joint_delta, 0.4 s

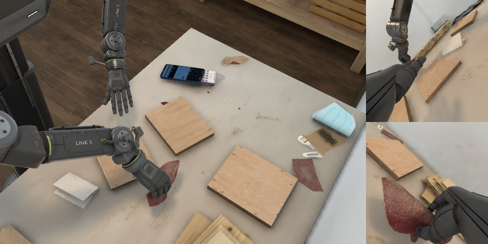R joints 71 13 -115 75 23 -49 99, 581 -5 68, 11 5 -99, 99 10 11, 9, tips 13 24 105, 13 55 105, 5 36 60, -8 34 54, -18 33 49. L joints -24 60 -40 122 -43 -11 72, 279 156 52, 27 -26 -93, -68 63 -37, 25, tips 48 -87 62, 22 -120 81, 4 -128 86, -15 -122 82, -33 -100 75. Torso joints 862. Camera 865 -380 978, -32 52 -79, 81 58 5

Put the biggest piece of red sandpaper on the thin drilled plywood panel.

R439574495625160529632498t500501500i501499500m500500500l500500500 L539523404503539424471499t499500501i500500500m500500500r500500500l500497496
